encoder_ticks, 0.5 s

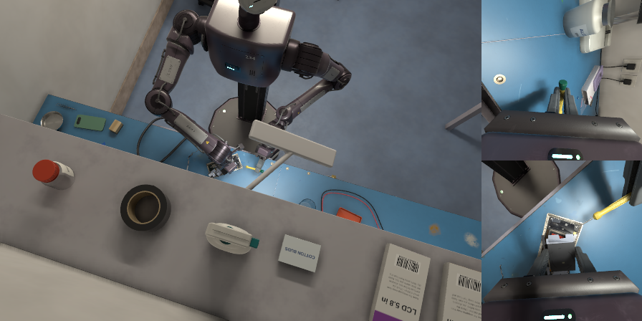R joints 77 8 -104 80 -71 -5 14, 420 24 41, -9 4 -100, 53 85 -1, 52. L joints -33 33 -27 123 22 -32 97, 401 167 54, 79 -11 -61, 57 -25 78, 8. Torso joints 748. Base. Camera 781 200 1459, -27 -8 -96, -30 95 0
2919,2140,863,2959,1240,1991,2206,52,1675,2426,1744,3453,2302,1684,3152,8,748,0,0,2048

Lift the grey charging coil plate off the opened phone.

2952,2098,818,2898,1245,2048,1963,50,1668,2434,1754,3466,2297,1677,3158,0,748,0,0,2048
